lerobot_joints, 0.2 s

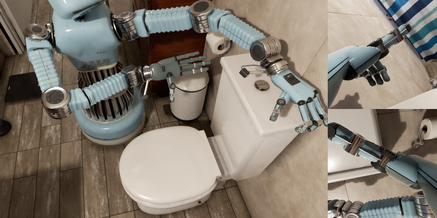R joints 106 16 -80 107 -34 -36 -21, 461 378 435, 66 46 60, -36 89 -28, 108, tips 123 35 39, 29 204 87, 4 218 92, -20 206 87, -43 176 76. L joints 124 95 -99 54 113 -27 -8, 785 598 473, 33 9 -94, -92 -21 -34, 0, tips 112 -93 55, 25 -106 128, 6 -111 127, -12 -116 123, -30 -152 106. Torso joints 87. Camera 1095 115 1083, -59 14 -80, 23 97 1
{"right_j1.pos": 105.7, "right_j2.pos": 15.6, "right_j3.pos": -80.3, "right_j4.pos": 107.1, "right_j5.pos": -34.3, "right_j6.pos": -36.5, "right_j7.pos": -21.2, "right_grip.pos": 100, "right_thumb_x.pos": 123.3, "right_thumb_y.pos": 34.6, "right_thumb_z.pos": 39.2, "right_index_x.pos": 28.7, "right_index_y.pos": 204.0, "right_index_z.pos": 86.7, "right_middle_x.pos": 4.4, "right_middle_y.pos": 217.7, "right_middle_z.pos": 91.9, "right_ring_x.pos": -20.0, "right_ring_y.pos": 206.1, "right_ring_z.pos": 87.4, "right_little_x.pos": -42.5, "right_little_y.pos": 176.3, "right_little_z.pos": 76.0, "left_j1.pos": 123.9, "left_j2.pos": 95.4, "left_j3.pos": -99.0, "left_j4.pos": 53.6, "left_j5.pos": 112.8, "left_j6.pos": -27.5, "left_j7.pos": -7.5, "left_grip.pos": 0, "left_thumb_x.pos": 112.3, "left_thumb_y.pos": -92.5, "left_thumb_z.pos": 55.1, "left_index_x.pos": 24.8, "left_index_y.pos": -105.8, "left_index_z.pos": 127.5, "left_middle_x.pos": 6.4, "left_middle_y.pos": -110.5, "left_middle_z.pos": 127.1, "left_ring_x.pos": -11.7, "left_ring_y.pos": -116.3, "left_ring_z.pos": 122.7, "left_little_x.pos": -30.0, "left_little_y.pos": -151.8, "left_little_z.pos": 106.4, "t1.pos": 86.6}

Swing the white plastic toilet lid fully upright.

{"right_j1.pos": 104.7, "right_j2.pos": 23.3, "right_j3.pos": -82.7, "right_j4.pos": 109.9, "right_j5.pos": -36.9, "right_j6.pos": -34.1, "right_j7.pos": -21.5, "right_grip.pos": 100, "right_thumb_x.pos": 123.3, "right_thumb_y.pos": 34.0, "right_thumb_z.pos": 39.1, "right_index_x.pos": 28.4, "right_index_y.pos": 204.5, "right_index_z.pos": 86.1, "right_middle_x.pos": 4.4, "right_middle_y.pos": 218.3, "right_middle_z.pos": 91.5, "right_ring_x.pos": -20.1, "right_ring_y.pos": 206.6, "right_ring_z.pos": 87.0, "right_little_x.pos": -42.5, "right_little_y.pos": 176.3, "right_little_z.pos": 76.0, "left_j1.pos": 127.6, "left_j2.pos": 97.9, "left_j3.pos": -99.5, "left_j4.pos": 58.8, "left_j5.pos": 105.2, "left_j6.pos": -25.2, "left_j7.pos": -0.4, "left_grip.pos": 0, "left_thumb_x.pos": 112.4, "left_thumb_y.pos": -92.5, "left_thumb_z.pos": 55.2, "left_index_x.pos": 25.1, "left_index_y.pos": -105.8, "left_index_z.pos": 127.5, "left_middle_x.pos": 6.4, "left_middle_y.pos": -110.6, "left_middle_z.pos": 127.1, "left_ring_x.pos": -11.7, "left_ring_y.pos": -116.4, "left_ring_z.pos": 122.6, "left_little_x.pos": -28.0, "left_little_y.pos": -154.1, "left_little_z.pos": 104.2, "t1.pos": 87.2}
